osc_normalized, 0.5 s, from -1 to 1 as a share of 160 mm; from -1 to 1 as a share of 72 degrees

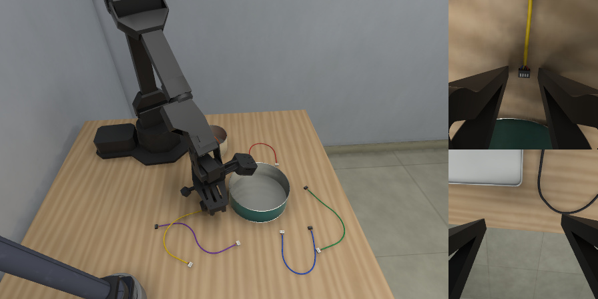R 395 -471 197, -3 -5 -100, -5 100 -5, 66. L 192 195 14, 0 0 -100, -21 98 0, 26. Camera 193 -163 564, 8 70 -70, 99 -13 -2

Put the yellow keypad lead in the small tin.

[0.000, 0.000, 0.000, 0.000, 0.000, 0.000, -1.00, 0.002, 0.001, -0.004, -0.002, -0.001, 0.002, 1.00]
